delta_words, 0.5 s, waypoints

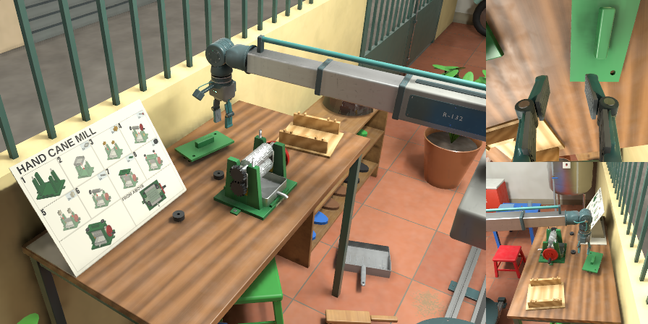R -66 755 1389, 1 100 0, -70 1 72, 41. Camera 883, 0 55 84, 100 0 0

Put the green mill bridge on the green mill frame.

R left 23 down 18 away 51 cw 3
